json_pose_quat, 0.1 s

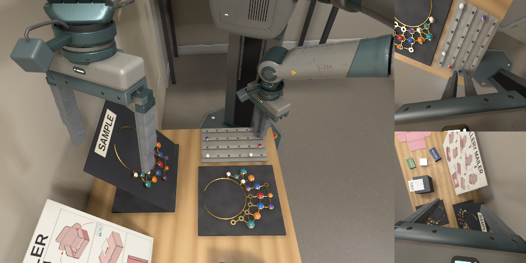R 808 -30 352, 25 0 -97, 0 -100 0, 128. L 428 162 39, 1 0 -100, -56 -83 -1, 17. Base. Camera 961 211 697, -55 -28 -79, -40 91 -5
{"right": {"position": [0.808, -0.030, 0.352], "rotation": [0.001, 0.992, 0.001, 0.124], "gripper": 0.128}, "left": {"position": [0.428, 0.162, 0.039], "rotation": [0.002, -0.955, 0.295, -0.002], "gripper": 0.017}, "base": [0.000, 0.000, 0.000]}

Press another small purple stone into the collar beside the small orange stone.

{"right": {"position": [0.809, -0.031, 0.352]}, "left": {"position": [0.403, 0.151, 0.033], "rotation": [0.000, -0.958, 0.288, 0.002]}}
